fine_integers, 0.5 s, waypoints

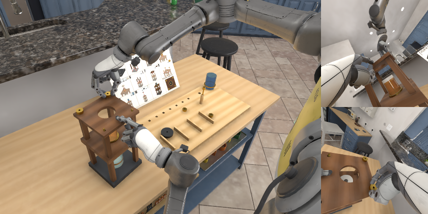R 716 7 321, 0 0 -100, 72 69 0, 14, tips 16 36 133, 25 67 134, 6 67 133, -11 44 63. L 569 90 251, 87 6 -49, -49 -4 -87, 0, tips 27 -85 102, 31 -119 131, 5 -44 70, -11 -40 63. Base. Camera 186 463 836, 42 -64 -65, -83 -56 2
71616,652,32086,-12292,-28881,5,1426,1634,3641,13281,2543,6667,13407,579,6706,13327,-1058,4431,6326,56915,9001,25099,-16239,15084,-8912,0,2720,-8508,10163,3095,-11866,13109,541,-4354,7000,-1075,-4026,6334,0,0,0

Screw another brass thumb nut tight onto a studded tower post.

71781,850,32182,-25237,-18656,53,12,1972,7339,11520,2267,4828,12712,588,4920,12537,-1109,4630,6044,56951,9071,24583,-16293,15213,-8730,0,2752,-8522,10195,2848,-9802,13589,553,-4336,6882,-1079,-4032,6371,-6,8,0
